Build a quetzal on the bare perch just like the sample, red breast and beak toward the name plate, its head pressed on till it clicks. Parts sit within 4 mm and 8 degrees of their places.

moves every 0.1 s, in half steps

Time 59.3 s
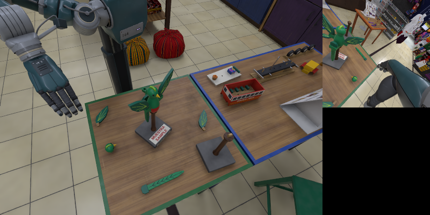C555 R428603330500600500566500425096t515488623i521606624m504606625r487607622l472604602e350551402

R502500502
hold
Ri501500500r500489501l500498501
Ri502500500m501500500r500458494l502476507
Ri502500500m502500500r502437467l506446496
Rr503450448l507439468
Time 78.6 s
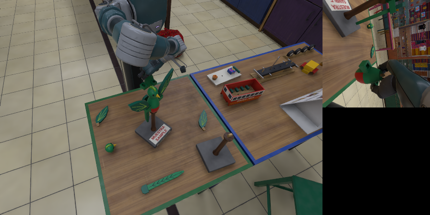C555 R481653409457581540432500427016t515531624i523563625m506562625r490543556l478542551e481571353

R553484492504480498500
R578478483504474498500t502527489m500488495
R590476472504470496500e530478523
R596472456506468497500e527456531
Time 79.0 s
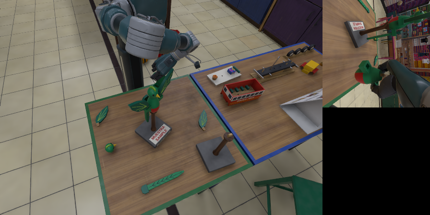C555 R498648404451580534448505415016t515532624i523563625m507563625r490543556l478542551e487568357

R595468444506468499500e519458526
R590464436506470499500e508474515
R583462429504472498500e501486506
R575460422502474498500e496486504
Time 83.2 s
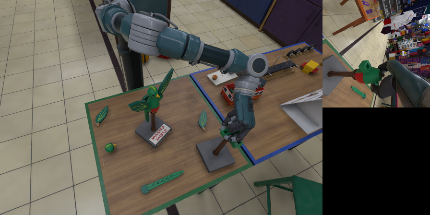C555 R556627314453586480535498406016t515532624i523563625m507563625r490543556l478542551e489567358

Re502514496
R500498504
hold
hold
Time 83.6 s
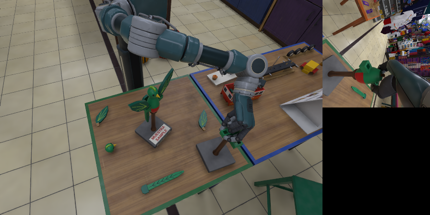C555 R556628314453586480535498406016t515532624i523563625m507563625r490543556l478542551e488568358

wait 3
Rt503518494i499490497m499491496
Rt501504499i500498499m500498499
Rt500499500i500501500m500501500
Rt500499500i500502500m500502500
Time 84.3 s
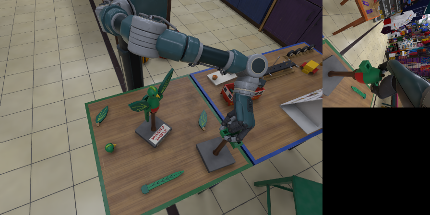C555 R556627314453586480535498406020t515530624i524564625m507564625r490543556l478542551e488568358

Rt500499500i500502500m500502500
Rt500498500i500502500m500502500
Rt500493500i500506500m500506500r500499502l500499501
Rt500491500i500507500m500508500r500496504l501498505
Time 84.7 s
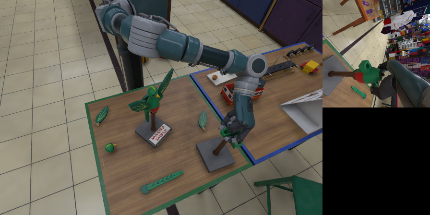C555 R556628314453586480535498406029t515525624i524569625m507569625r490543557l478541551e488568358

Rm500506500r500499505l500499504
Rt500497500i500503500r500499503l501498504
Rr500501504l500499504
Rl501499504
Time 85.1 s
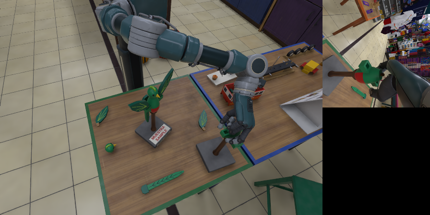C555 R556628314453586480535498406038t515520624i524573625m507573625r490541562l478539557e488568358

R500492502r500501503
R500478504r500500502
R500462504l500500501
R500444504r500499501
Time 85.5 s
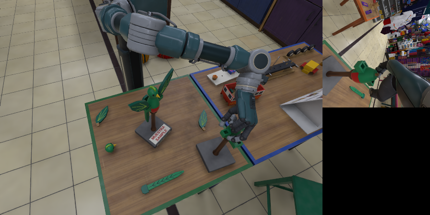C555 R556622314453586480535498406038t515520624i524573625m507573625r490541565l479539559e488566358

R500438504r500499501
R500460504
hold
hold
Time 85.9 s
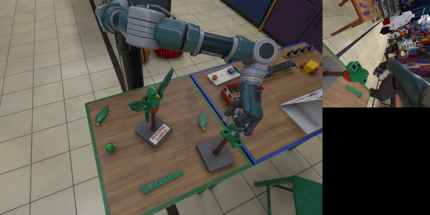C555 R556615314453586480535498406038t515520624i524573625m507573625r490540566l479539560e487562359

hold
R473494491509494493500t500496500i500504500m500504500
R442488479520488486500t500490500i500510500m500510500
R409492466529484477500
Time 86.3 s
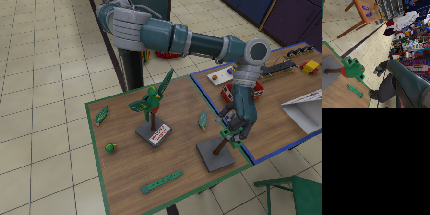C555 R548614311460590485541503409051t515514624i524580625m507580625r490540566l479539560e478561355

R394504462531482473500
R381516464531484471500e338526459
R378522472529488471500e340534476
R377526480525492473500
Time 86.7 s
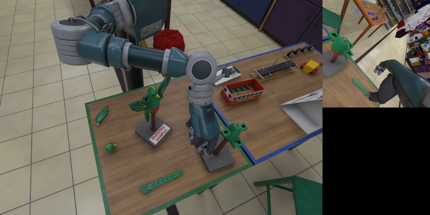C555 R524618304481598502552512415057t515511624i524583625m507583625r490540566l479539560e444565347

R377532484521494474500
R378536490515496476500
R377536498510498479500
R379538506508500481500
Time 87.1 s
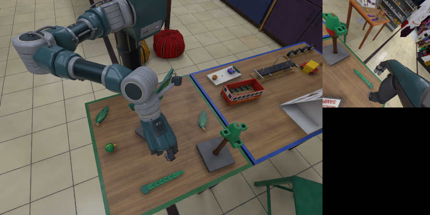C555 R498625302498599511556510418057t515511624i524583625m507583625r490540566l479539560e414577350

R380540511506500485500
R381544517501500488500
R385546523497502492500
R390552532494502495500
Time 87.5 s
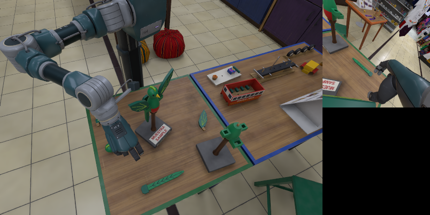C555 R473635305506599510555505417057t515511624i524583625m507583625r490540566l479539560e390588364

R395558538492500497500
R404564546492500501500e427552590
R412570552491498505500
R427574554491498507500
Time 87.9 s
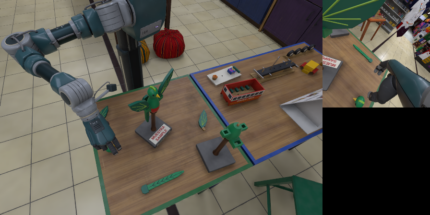C555 R453649314504600503556500417058t515511624i524583625m507583625r490540566l479539560e374599382

R440576552493498507500
R459572542495498506500
R476568532497498506500
R490558517e498486502
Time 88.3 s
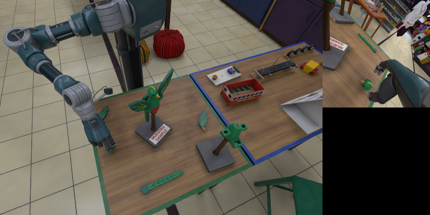C555 R445664322500600500557500418058t515511624i524583625m507583625r490540566l479539560e368601393

R497546508e503478488
R500526502
hold
R502500502
hold
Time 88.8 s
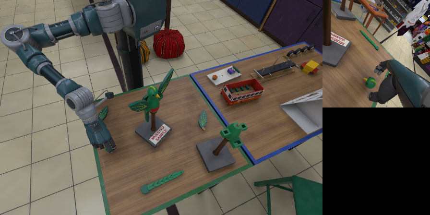C555 R444669322500600500557500418058t515511624i524583625m507583625r490540566l479539560e369598392

hold
R500504496500502500500
R499510490
R499514490e503488488
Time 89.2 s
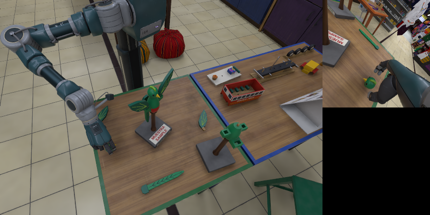C555 R444670320500600500556500417058t515511624i524583625m507583625r490540566l479539560e369598391

R500518496e506482485
R502524500e506490487
R502528502e505498489
R500524502e503496492
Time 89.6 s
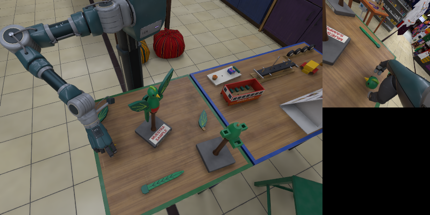C555 R444676320500600500556500417058t515511624i524583625m507583625r490540566l479539560e371596388

R500520502e505492489
R502514502e505490489
R502510504e503490492
hold
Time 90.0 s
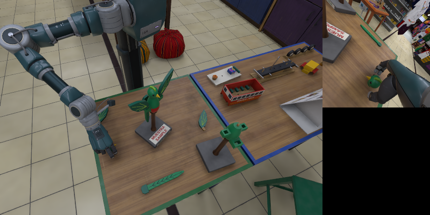C555 R444678320500600500556500417058t515511624i524583625m507583625r490540566l479539560e372594386

hold
hold
Rt500507500i500495500m500495500
hold
Ri500495500m500495500
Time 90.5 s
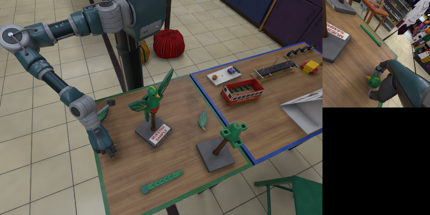C555 R444678320500600500556500417048t515516624i524579625m507579625r490540566l479539560e372594385

R502500502t500504500i500495500m500495500
Rt500504500i500495500m500495500
R502500502500500498500i500495500m500495500
Rt500504500i500495500m500495500
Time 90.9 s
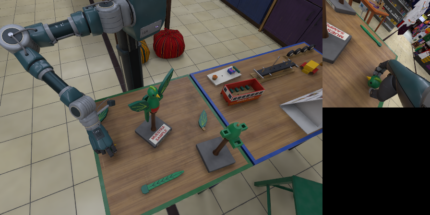C555 R444679320501600500556500417038t515520624i524573625m507573625r490540566l479539560e372594385

Rt500504500i500495500m500495500
Rt500501500i500495500m500499500
Ri500499500m500499500
Rt500506499i500498500m500497499l500500499
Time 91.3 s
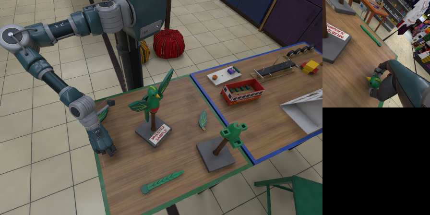C555 R444679320501600500556500417036t515520625i524570626m507571626r490540566l479539560e372594385

Rt501512498i499497499m499494498r500500497l501500497
Rt501514497i499495499m499493498
Ri499494498r500500497l501501497
R500494502t501513498i499493499m500492498r500500497l501500497
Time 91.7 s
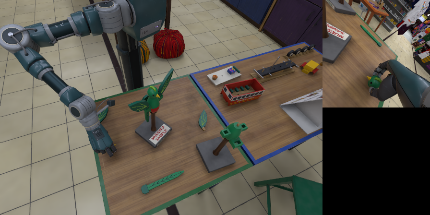C555 R444679320501600500556500417033t515522624i523569625m506571625r490540562l479539556e372594385

R500486502l500500498
R502476502r500500497l500500498
R502468502
R502470502t501514497r500501497l500501498
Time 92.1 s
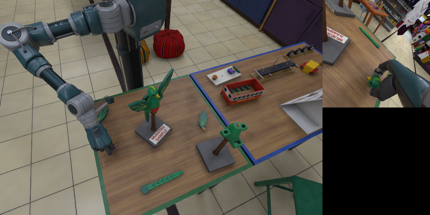C555 R444673320501600500556500417033t515522625i523569626m506570626r490540559l479539554e371594387

R502484502
hold
Rt500514497r499501498l500501499
hold
R502496500502508498500
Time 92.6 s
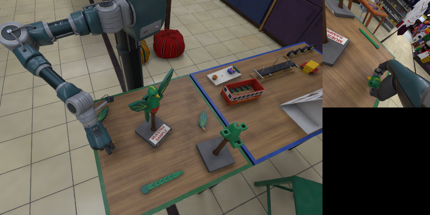C555 R444672320501600500556500417033t515522625i523569626m506570626r490542556l478541552e370593388

R504492496510520497500r500502499l500501499
R509490493517534494500
R512490487523546491500
R514488483525556489500
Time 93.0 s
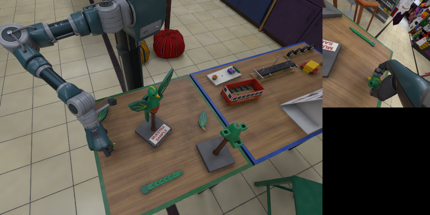C555 R446671318507599511536508407033t515522625i523569626m506570626r490543556l478542551e372594385

R517488478526562487500e519506470
R521486474526568485500
R523482472526570485500
R523482470524570485500
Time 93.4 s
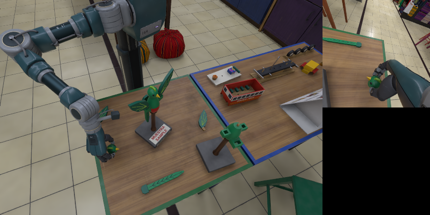C555 R451668313527594523492526404033t514522625i523569626m506570626r490543556l478542551e377594377

R526480469520570484500
R528478469520572484500
R530474467518572484500
R532472465518572484500
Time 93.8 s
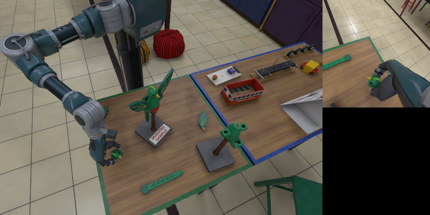C555 R457663306549586517450543425033t514522625i523569626m506570626r490543556l478542551e384592369

R534472468516572486500
R536470468516572486500
R538470468516572486500
R538468470516574486500
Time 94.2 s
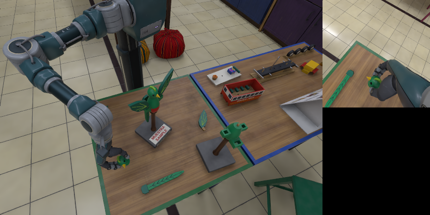C555 R465657298562578498426558465033t514522625i523569626m506570626r490543556l478542551e392591361

R541466472514574485500
R543464475514574485500
R545464477514572485500
R546464481514572485500e554472472
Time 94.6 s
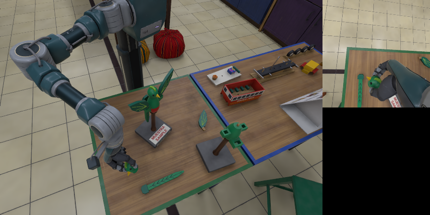C555 R474650291563573473427567513033t514522625i523569626m506570626r490543556l478542551e402589355

R550464488516572486500
R555458490516574486500
R557462496518574486500
R562460501518572486500
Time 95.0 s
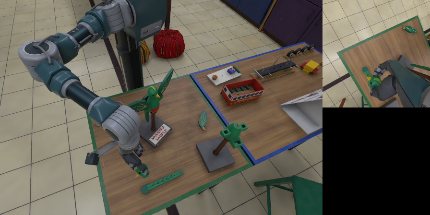C555 R486642287550572452453569555033t514522625i523569626m506570626r490543556l478542551e414584349

R566458507519572488500
R571456512519572488500
R575454516521572488500e568476486
R580452523523572489500
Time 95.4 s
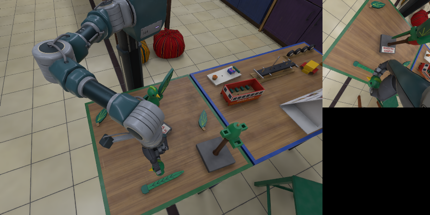C555 R500634288528578443495560580033t514522625i523569626m506570626r490543556l478542551e428580345

R585448530524570487500
R592444537526570487500
R596442541529568489500
R603438546531568489500
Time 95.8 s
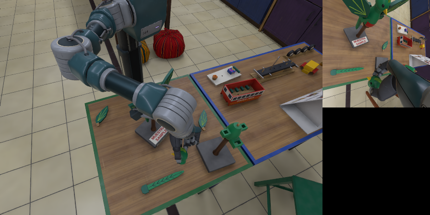C555 R518623295507587452541541581033t514522625i523569626m506570626r490543556l478542551e443575344

R609436549533566490500
R613432551535564490500
R613434553535560490500
R609436551533554490500
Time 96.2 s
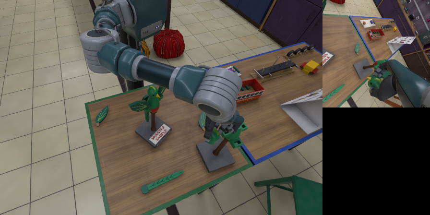C555 R542610306497597477577517561033t514522625i523569626m506570626r490543556l478542551e462570347

R600442543529546491500
R585456536527538493500
R571476530523530495500
R548500522515520496500
